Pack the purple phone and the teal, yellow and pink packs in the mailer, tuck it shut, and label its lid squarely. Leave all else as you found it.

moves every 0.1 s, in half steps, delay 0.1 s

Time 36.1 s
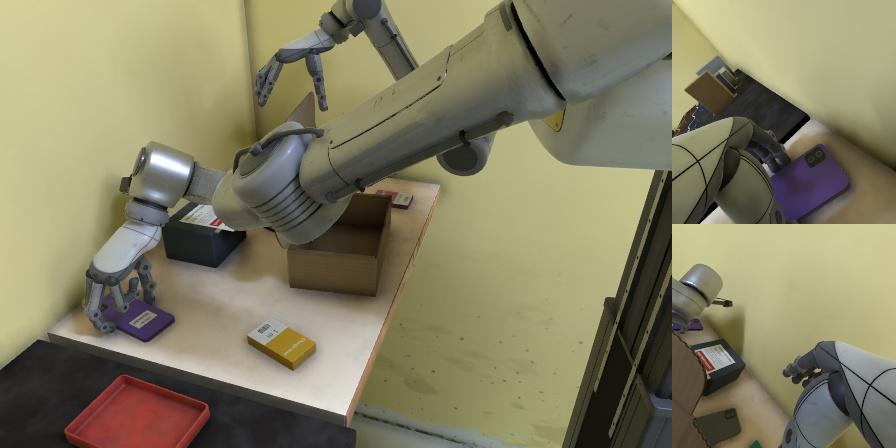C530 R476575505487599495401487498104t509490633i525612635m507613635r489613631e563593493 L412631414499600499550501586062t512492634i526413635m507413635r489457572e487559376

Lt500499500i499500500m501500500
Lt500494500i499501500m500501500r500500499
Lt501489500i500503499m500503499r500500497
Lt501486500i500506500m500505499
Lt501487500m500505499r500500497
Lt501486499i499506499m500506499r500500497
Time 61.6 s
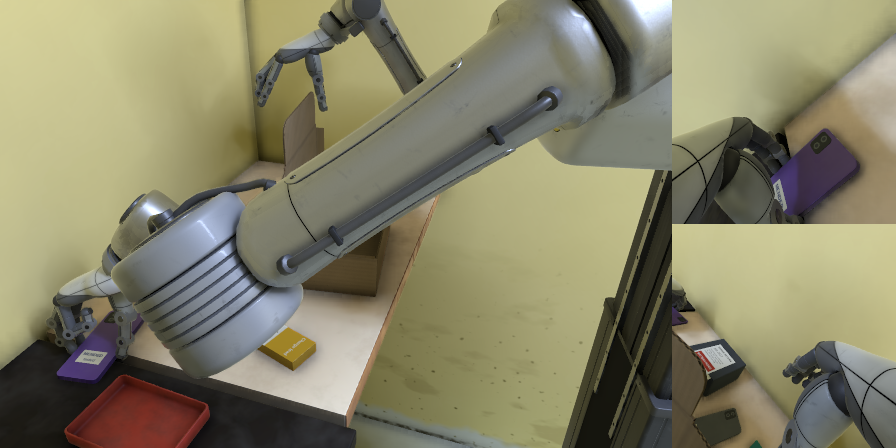C530 R476575505487599495401487498104t509490633i525612635m507613635r489613631e563593493 L409632394492598481598504482058t512487634i526413635m507413635r489453560e477553324

L502486499t501480497
L502486499t500480497
L502486499t500480497
L502488499t500480497
Lt500480497
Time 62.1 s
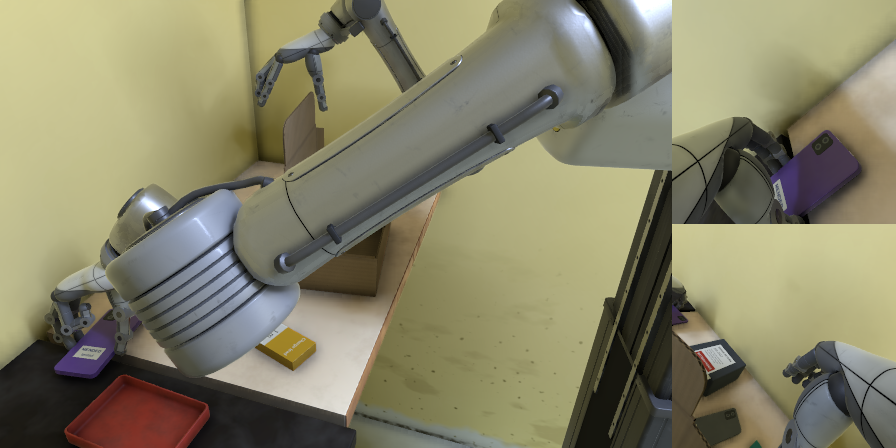C530 R476575505487599495401487498104t509490633i525612635m507613635r489613631e563593493 L409629394492598481598504482058t512487634i526413635m507413635r489453560e476552323

Lt500480497
L503494500t500480497i500510499
Lt500480497
L502486499t500480497
L503476498t500480497
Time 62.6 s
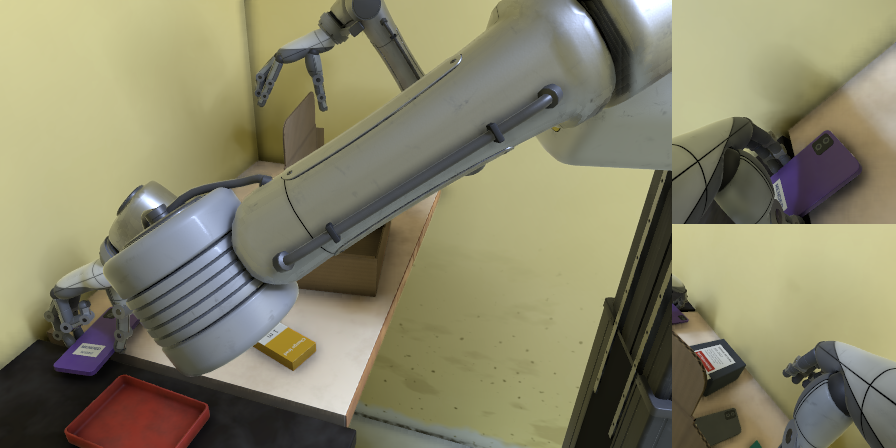C530 R476575505487599495401487498104t509490633i525612635m507613635r489613631e563593493 L409629395492598481598504482058t512487634i526413635m507413635r489453560e476552323

L503462498t500480497e490478493
L503450498t500480497e486472491
L502446499t500480497e486472491
L502448499t500480497e488474494
L502462499t500480497
